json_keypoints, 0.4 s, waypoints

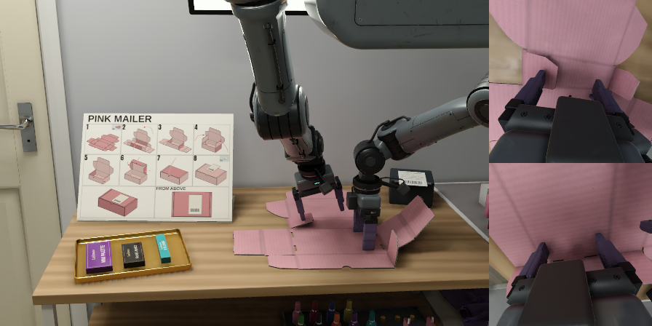R 438 -68 15, 0 0 -100, 100 -2 0, 93. L 539 22 46, 26 -25 -93, -2 -97 26, 94. Base. Camera -871 299 655, 95 -5 -32, -5 -100 0
{"right": {"points": [438.3, -67.6, 134.8, 381.8, -66.7, 14.8, 494.9, -68.9, 14.8]}, "left": {"points": [507.9, 52.4, 158.3, 537.2, -32.9, 60.8, 540.0, 76.9, 31.8]}, "base": [0.0, 0.0, 0.000]}

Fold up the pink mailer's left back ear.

{"right": {"points": [434.7, -67.6, 125.9, 377.6, -66.5, 6.1, 491.1, -68.9, 5.8]}, "left": {"points": [507.5, 55.9, 173.6, 536.8, -29.6, 76.3, 539.5, 80.0, 47.0]}, "base": [0.0, -0.1, 0.000]}
